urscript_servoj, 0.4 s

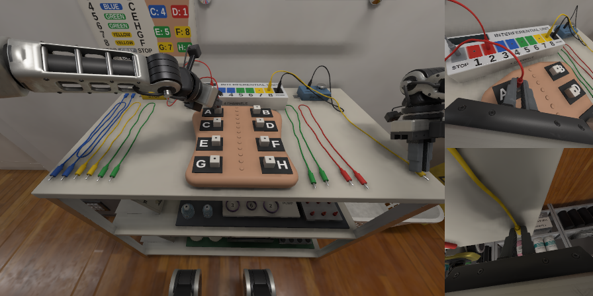R joints 107 54 -134 60 -72 110 -9, 373 -501 16, -64 -8 -77, 12 -99 0, 11. L joints 103 31 -108 100 -120 37 53, 573 19 85, 63 -45 -64, -59 -81 0, 10. Torso joints 231. Base. Head 0 46. Camera 121 0 346, 70 0 -72, 0 -100 0
servoj([1.8673, 0.9438, -2.3362, 1.0423, -1.2482, 1.9128, -0.1605]) # right
rq_move(230) # right
servoj([1.7950, 0.5492, -1.8834, 1.7403, -2.0892, 0.6529, 0.9186]) # left
rq_move(231) # left
set_torso([0.231])
set_base([0.000, 0.000, 0.0000])
set_head([-0.0014, 0.8010])

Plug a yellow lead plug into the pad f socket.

rq_move(254) # right
rq_move(208) # left
set_base([0.000, 0.000, -0.0003])
